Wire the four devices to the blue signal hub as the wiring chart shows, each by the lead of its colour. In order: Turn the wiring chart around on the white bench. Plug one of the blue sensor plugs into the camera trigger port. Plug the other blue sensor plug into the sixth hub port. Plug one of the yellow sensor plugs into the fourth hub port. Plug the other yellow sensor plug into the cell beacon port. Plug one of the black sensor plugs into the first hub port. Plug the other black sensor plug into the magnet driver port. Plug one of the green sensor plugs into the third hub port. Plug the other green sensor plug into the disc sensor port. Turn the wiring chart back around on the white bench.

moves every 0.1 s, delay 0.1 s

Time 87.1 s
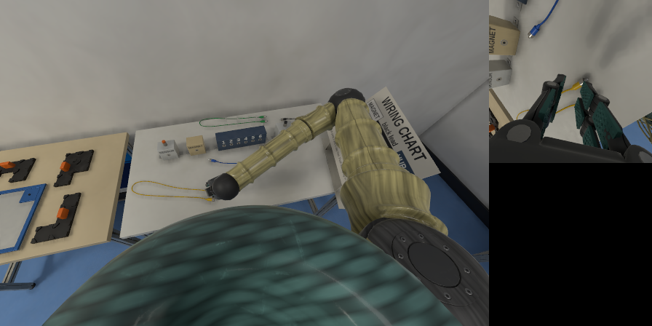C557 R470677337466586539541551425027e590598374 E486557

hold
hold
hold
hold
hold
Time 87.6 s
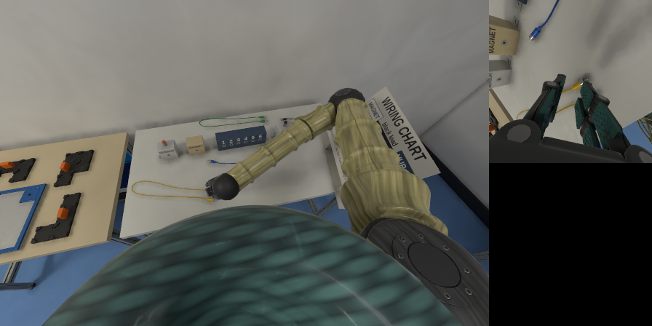C557 R470677337466586539541551425027e590598374 E486557

hold
hold
hold
hold
R498496507499503501500
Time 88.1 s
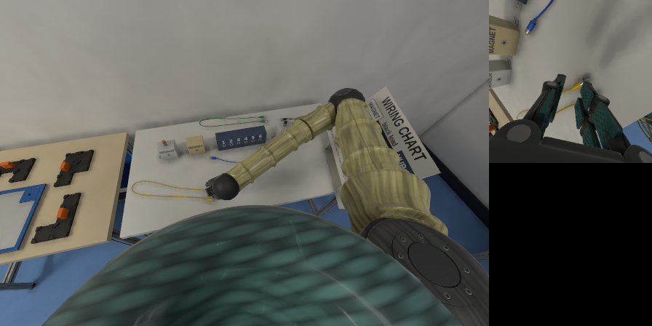C557 R470677337466586539541551425027e590598374 E486557

R495492515498507503500
R491487528496513506500e511498498
R488486539494518509500e513500496
R485489546493520510500e511503496
R484495550494521510500e506509496
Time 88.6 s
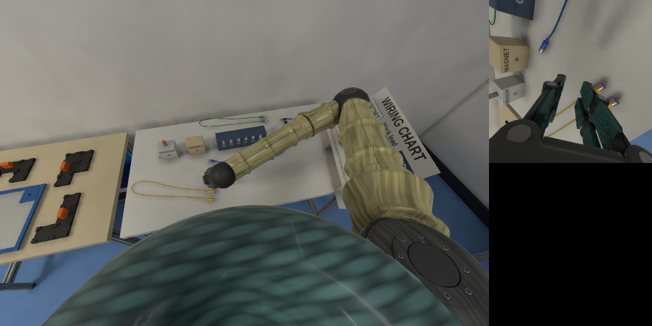C557 R468673346466585540526550417028e593597373 E486557

R484503550495521510500e502514496
R486508546496520509500e499517496
R490508534497515507500e497513497
R493506521499510505500
R497503510500505503500
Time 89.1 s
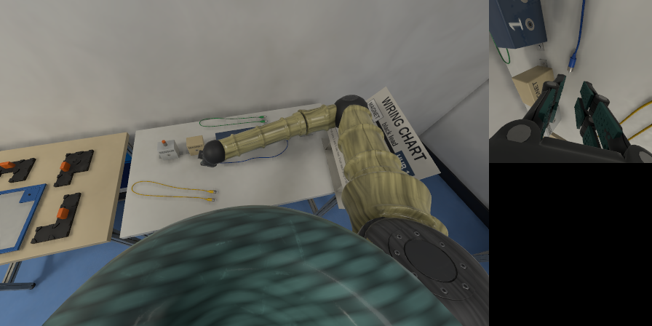C557 R460673373468584544483540410028e594603371 E486557

R499501502
hold
hold
hold
hold
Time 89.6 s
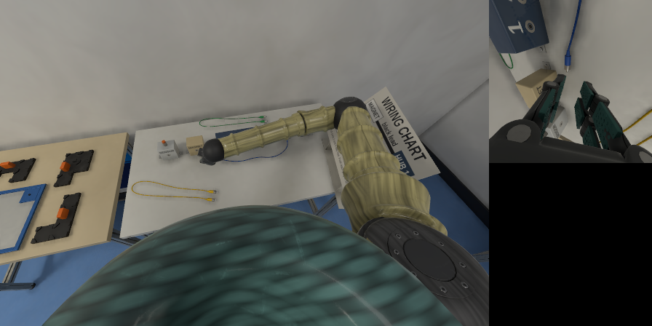C557 R459674375467583545478540411028e594604371 E486557

hold
hold
hold
hold
hold
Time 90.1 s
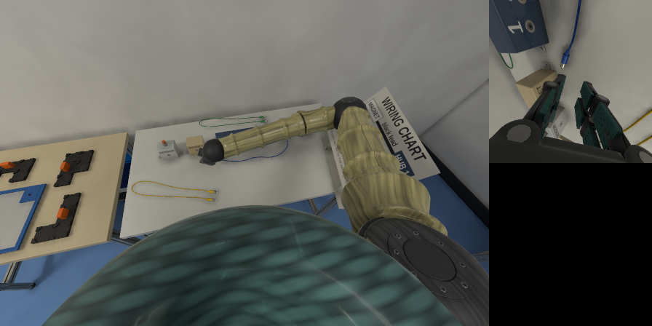C557 R459674375467583545478540411028e594604371 E486557

hold
hold
hold
hold
hold
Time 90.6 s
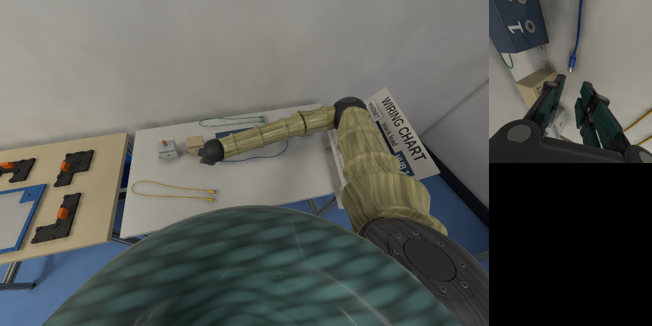C557 R459674375467583545478540411028e594604371 E486557

hold
hold
hold
hold
hold
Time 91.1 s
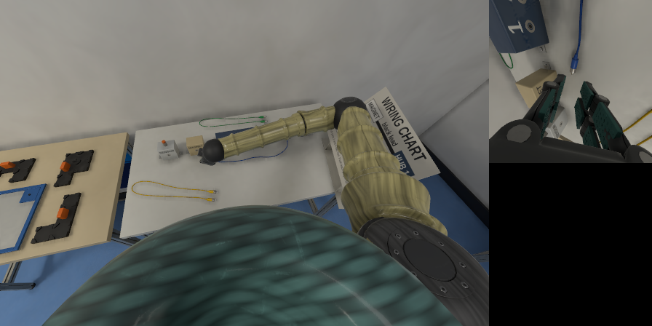C557 R459674375467583545478540411028e594604371 E486557

hold
hold
hold
hold
hold
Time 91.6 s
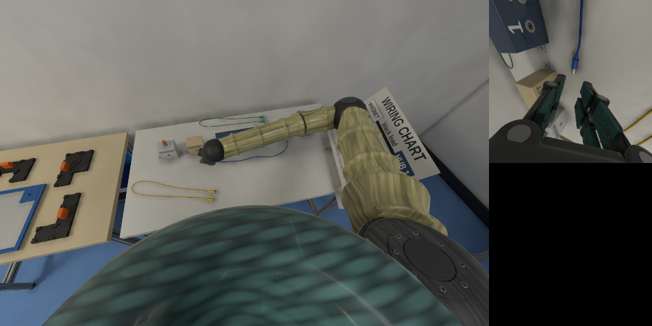C557 R459674375467583545478540411028e594604371 E486557

R501502502498500498500
R502505503495499496500
R504508505491499492500
R506511508487498489500e491488506
R507513510484498487500e489490506
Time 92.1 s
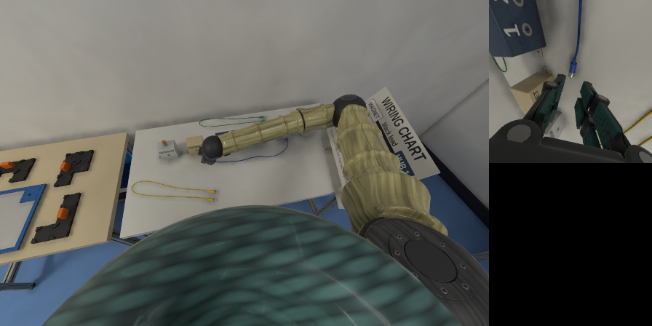C557 R460677376472588539481535408028e592602372 E486557

R508514510483498487500e486491506
R508513510483498487500e484493506
R508514510483497488500e482496505
R506514507487498490500e485501503
R505513505491499493500
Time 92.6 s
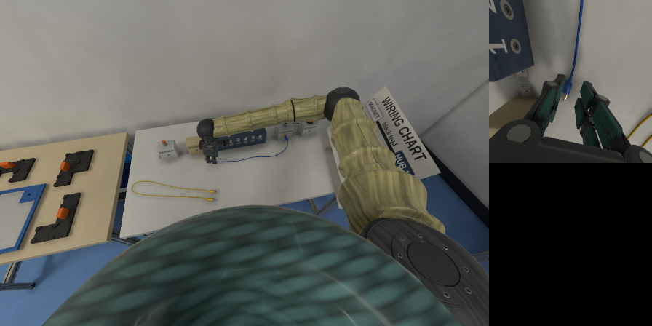C557 R464684382493599509491508401027e585598375 E486557

R502513502495499496500
R501511501
R500509500
R500506500
hold
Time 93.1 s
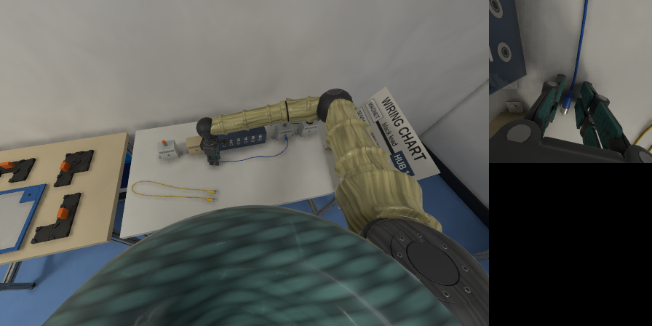C557 R466691383500600500492500400027e581600376 E486557

R500500500500500500472
hold
hold
R500500499
hold
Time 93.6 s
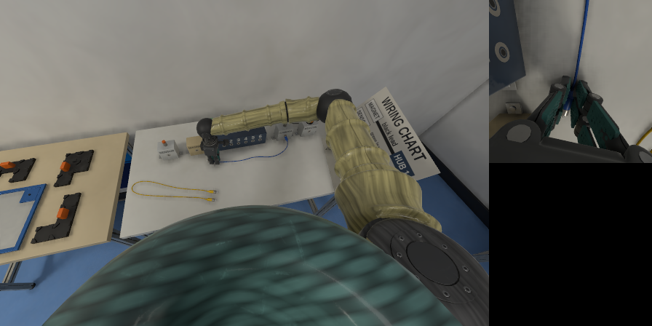C557 R466691384500600500492500400012e581600376 E486557

hold
hold
R500495500
R501489500501501500500e503497500
R505479502503505501500e513494499
R511470504506509503500e522488498
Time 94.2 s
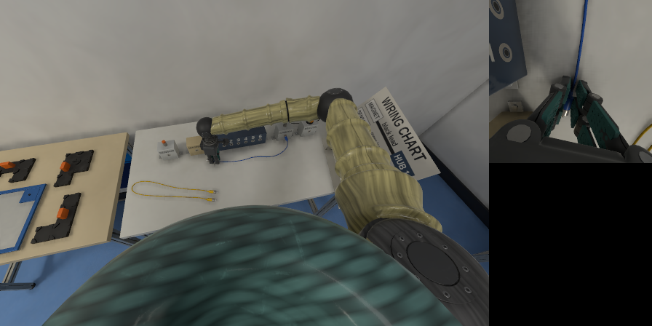C557 R466689383500600500492500400012e582599376 E486557

R518462508510516507500e533481496
R525458510514521510500e544483491
R529457511515524512500e549486487
R531458512514525513500e549489484
R535466514511525513500e548496480
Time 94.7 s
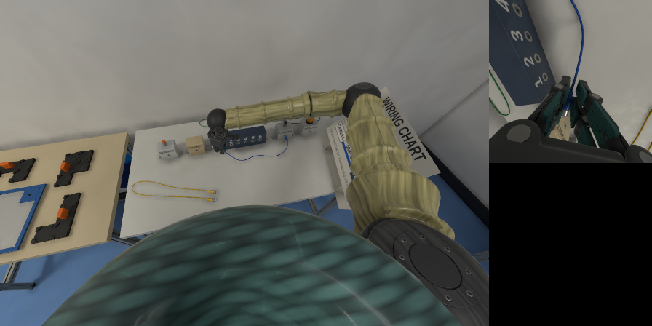C557 R477669388489597522460516410012e601591372 E486557

R540477515508524511500e547498478
R545488517505524509500e546501476
R549496518502524508500e544502474
R551499519500524508500e541501473
R551497519499524508500e541498472
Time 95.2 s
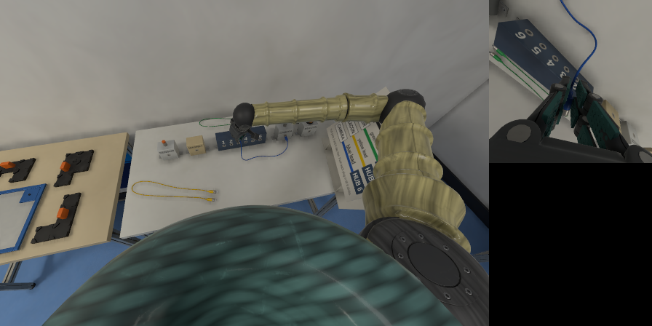C557 R499658396485590541422515440012e626590360 E486557

R549495517499523508500e536496473
R545495515499521507500e531496475
R534495512499516505500e523496481
R521497508499510503500e514498488
R509498504500505502500
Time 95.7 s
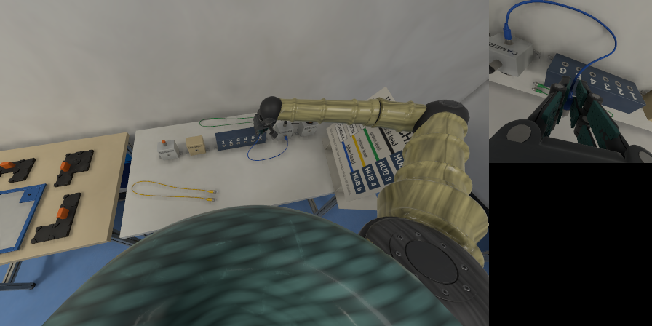C557 R524656405490589544403501474012e644588346 E486557

hold
hold
R500500500
R500501499499500499500
R500507497497500497500
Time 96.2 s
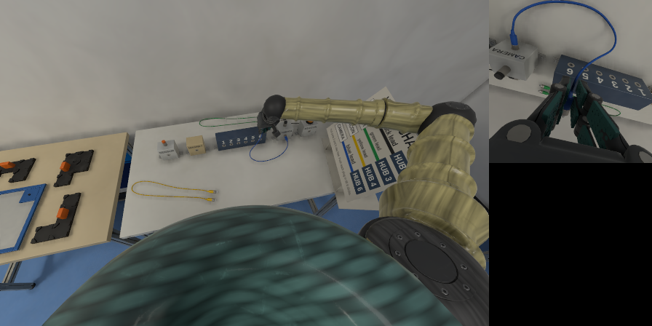C557 R527655406490589545402500479012e646588344 E486557

R501514494494501495500
R502524490490501493500
R503531487487501491500e482509513
R503535485485502489500e480511515
R503535486485502489500e478513515
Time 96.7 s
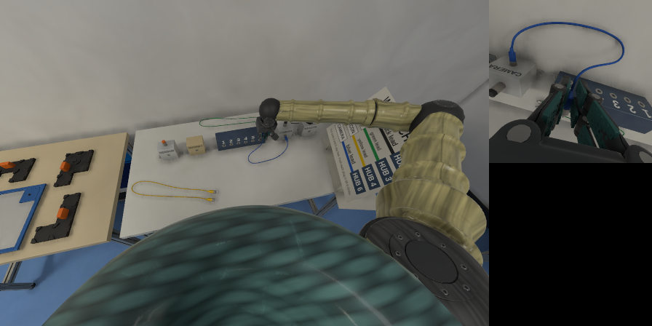C557 R528665402500595532402507480012e641590348 E486557

R502533490486502489500
R501528495488501490500
R499521503491501493500
R497514509494501495500
R497506511e488504507
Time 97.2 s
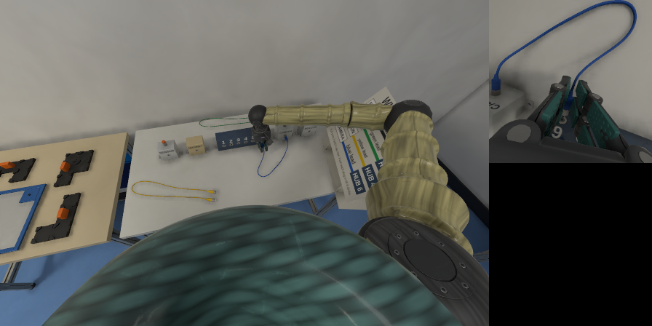C557 R529681398517598509404518479012e629596356 E486557

R497502509499500499500e494504503
R499500506
R499499506
R498500506
R497500509
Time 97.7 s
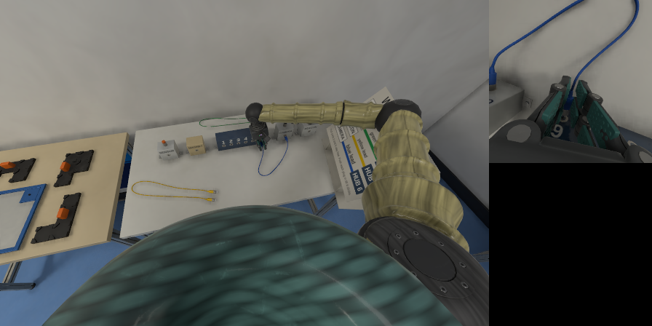C557 R528683403520598505404521479012e625597359 E486557

R497501510
R497501511
R497501510
R497500511
hold
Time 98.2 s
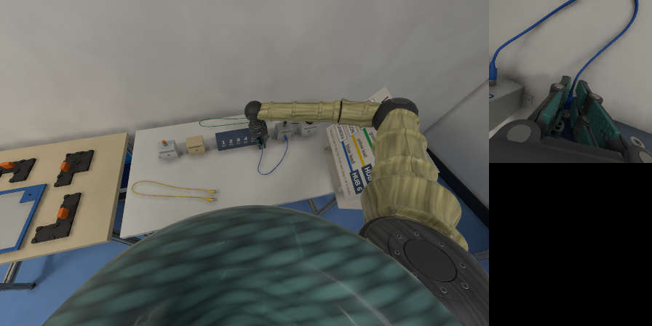C557 R527684405521598503404521480012e623597361 E486557

hold
R498501508
R499500506
R499500503
R499500501e504503497
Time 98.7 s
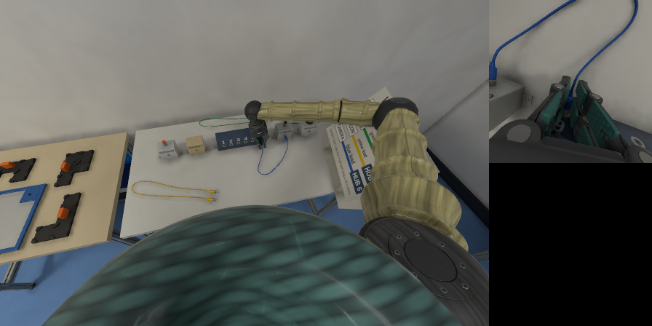C557 R528683405521598503404521479012e623596360 E486557

R499500501
hold
hold
R499500500
R499500499
R499500498
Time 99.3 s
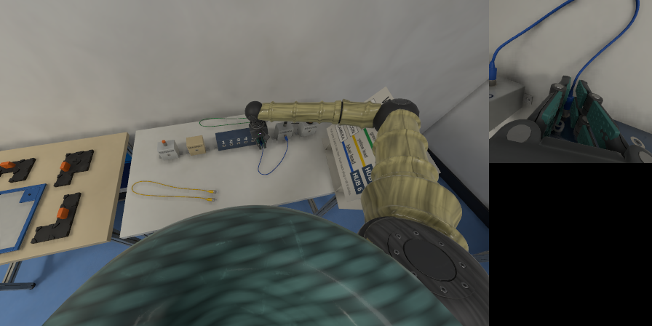C557 R528683405520598505404521480012e624597359 E486557

R500500497
hold
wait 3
R499499498
hold
R499499499500500500515
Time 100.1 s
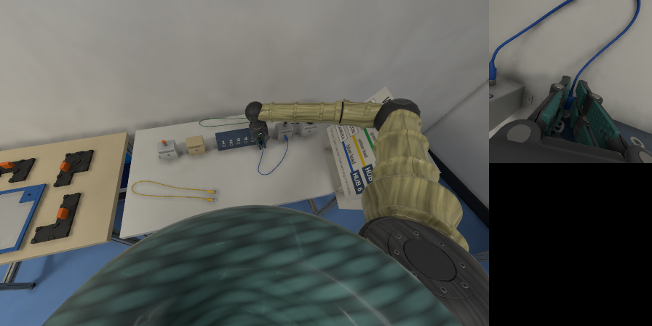C557 R528683404520598505404521479012e624597359 E486557

hold
hold
hold
hold
R499496499
R498490497
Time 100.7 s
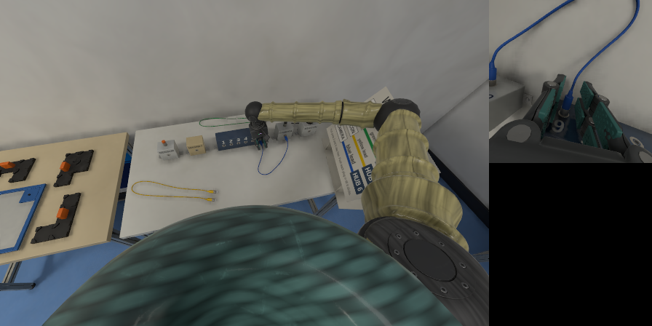C557 R528683404520598505404521479027e624597359 E486557

R495482494500499501500
R490478489501496502500e504493499
R483480481504491505500e506495497
R476485473507486507500e509498495
R470489467509482509500e509502494
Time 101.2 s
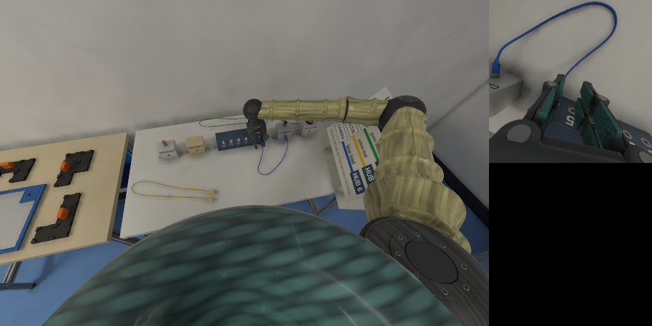C557 R522674398514598511406517471027e626594359 E486557

R466493462511479510500e506504495
R464496460511477509500e500505498
R463497460509477507500e495508501
R463497460507478505500e488509505
R464499460506478503500e484509508
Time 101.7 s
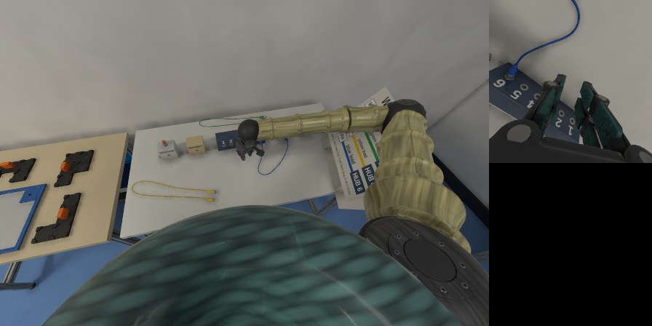C557 R503671378491595530422512438027e627596358 E486557

R464500460506478501500e479510511
R464500459506479501500
R464501459506479501500
R464501460506479501500e468510513
R465503460507479500500e465512513
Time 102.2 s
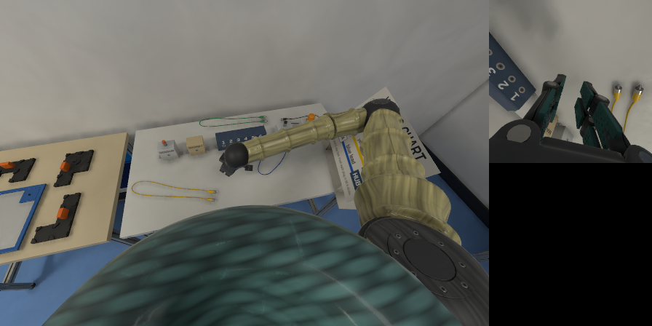C557 R484671356476591534452520414027e614600364 E486557

R465504460507480499500e460514513
R466505461507481499500
R469505465507482499500
R477503474506487500500
R485502483504492500500
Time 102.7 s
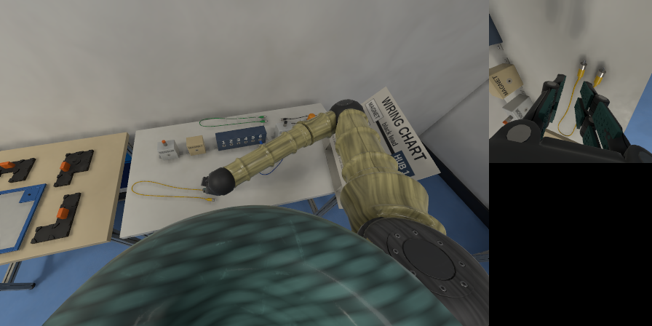C557 R466673336465587536485533407027e593606371 E486557

R493501491
R498500497500498500500
R500500500e503502498
hold
hold
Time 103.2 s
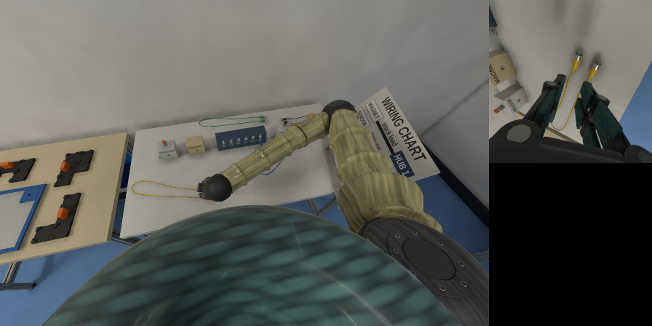C557 R463674333463586536490535407027e587608372 E486557

R499503502497501498500
R499506504494501494500
R498511507490501490500
R497516510486502486500e485491507
R497518512483502484500e481492506
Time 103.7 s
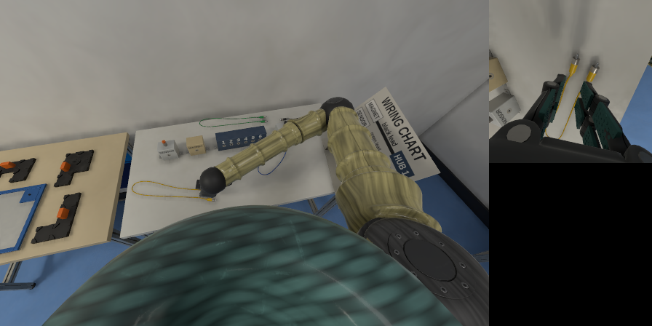C557 R463678335473593526492525404027e585606373 E486557

R496517511483502484500e479496505
R497517510485502485500
R498517507488502488500
R498515505493501493500
R499514501497500497500e495509498
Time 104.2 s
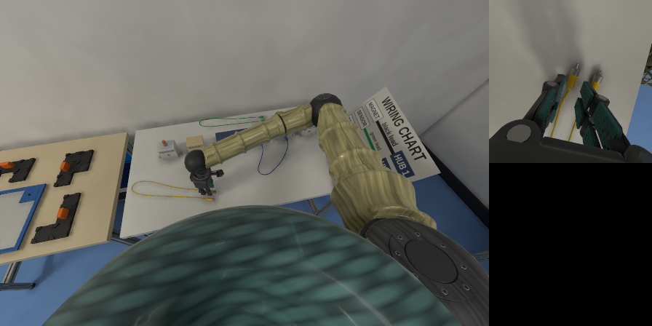C557 R461687340499600501491501400027e575604376 E486557

R500511500
R500507500
R500503500
R500501499500500500472
hold
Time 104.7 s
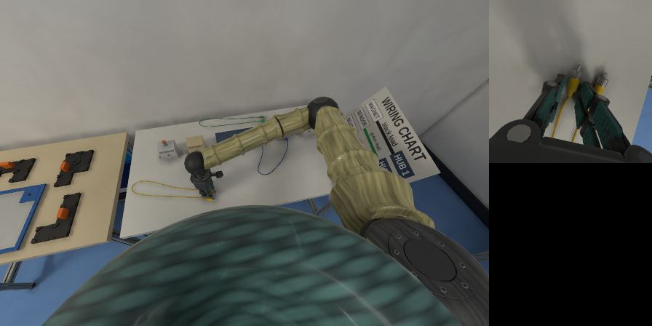C557 R461691340500600500491500400027e573607375 E486557

hold
hold
hold
hold
R500495500
R500490500
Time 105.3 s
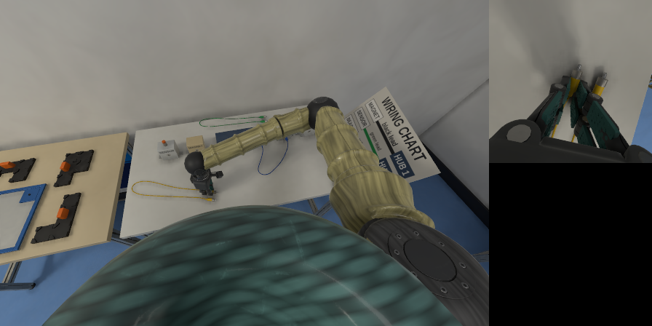C557 R461691340500600499491499400012e573607375 E486557

R500482500
R500476500e502489503
R500472500e502488503
R500471500e502485504
R502473504501497500500e504482504
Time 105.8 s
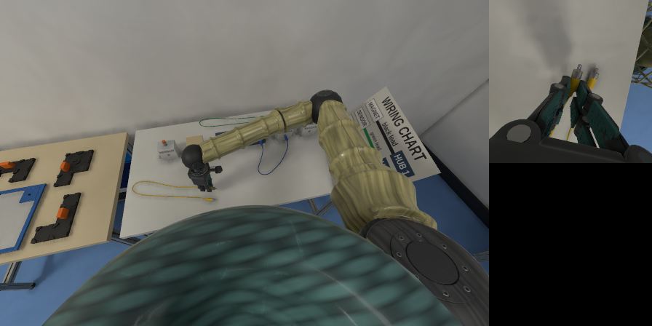C557 R461679340500600500491500400012e574601376 E486557

R506478507502493501500e509483502
R514486515503485501500e520482501
R522494522505477502500e527482498
R527500528506471501500e535481497
R530502531507467500500e536480495
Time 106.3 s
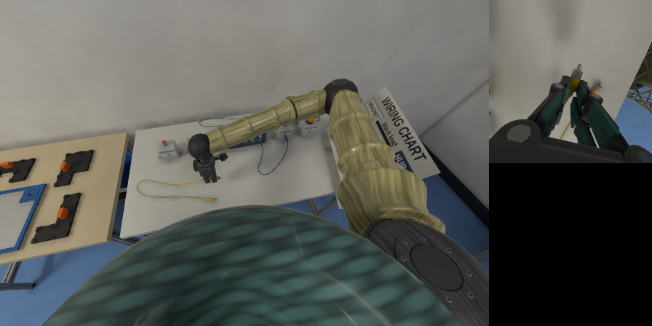C557 R469671348497600505519506402012e582592377 E486557

R531502533507466499500e536480493
R532502533507466498500e536478492
R532502533507466497500e534479491
R532502533508466496500e533481490
R532503533507466495500e530480490
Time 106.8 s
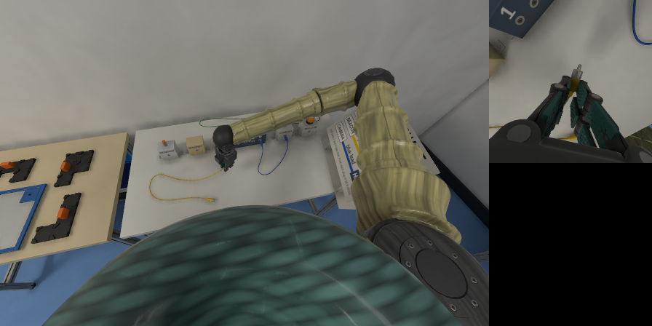C557 R486673366494599515574515434012e601581373 E486557

R532505532506466494500e527481490
R531508532504466493500e522482491
R530511531503467492500e519486492
R529512530501468492500e515489493
R526512526500470492500
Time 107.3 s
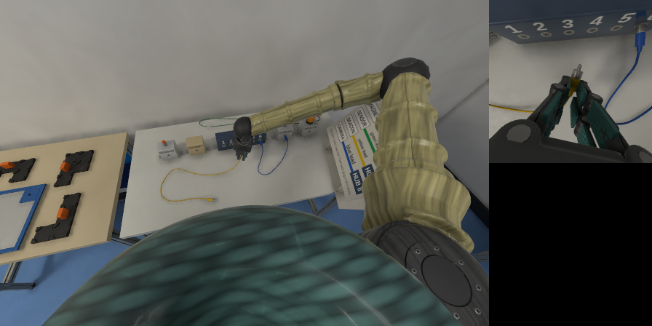C557 R503677383494598519599507492012e615571368 E486557

R519508521500478494500
R512506512500486496500
R505502506500493498500
hold
R500500500
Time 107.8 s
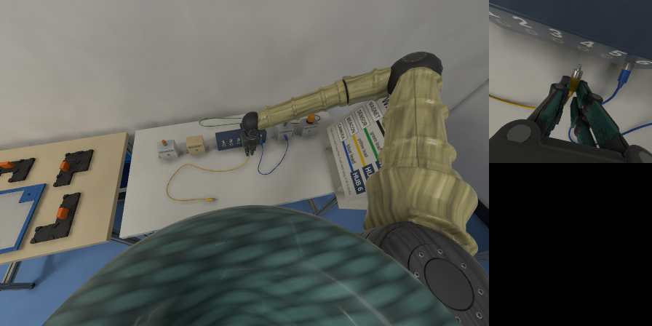C557 R511680391496598517598500521012e618567367 E486557

R500500499500500500500
R500500500
R499502502497500499500
R497503505493500498500
R496504509490499498500e489503507
R496505511489499498500e489506506
R497504510492500499500
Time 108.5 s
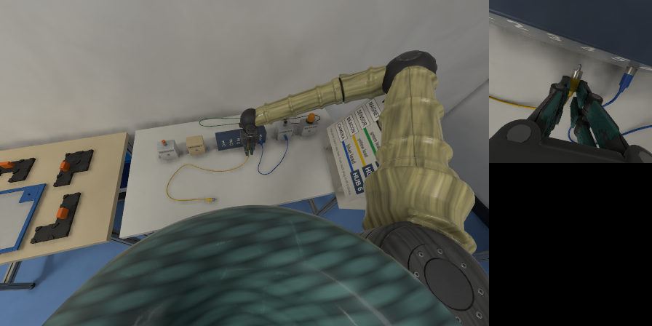C557 R510682394499600508598499522012e615567368 E486557

R497501508
R498499507
R498499506
R498499507
R497500508
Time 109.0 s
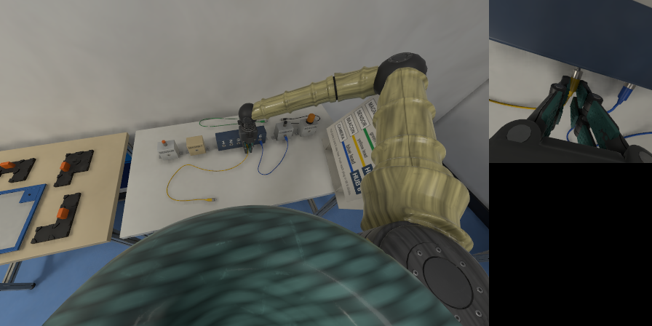C557 R509683398500600501598500522012e611569370 E486557

R497500509
R496500510
R496500511
R496500509
R496500510
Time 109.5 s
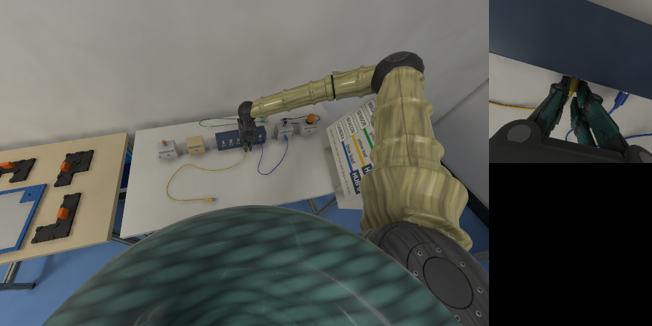C557 R508683401500600500598500522012e609568371 E486557

R497500509
R497500507
R498500504e501502500
R498500502e502503499
R498500500
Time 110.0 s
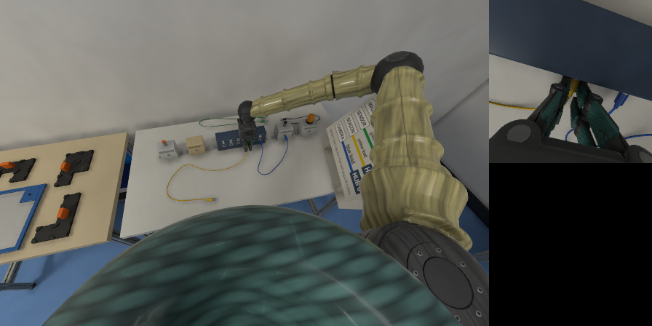C557 R509683401500600500598500522012e610568371 E486557

R498500499
hold
R498499500500499500500
hold
hold
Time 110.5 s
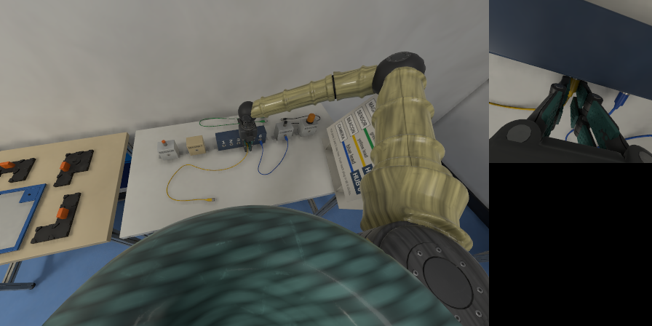C557 R509683400500600501598500521012e610568370 E486557

R498500498
R499500497
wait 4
R498499498
hold
R498499499500500500515
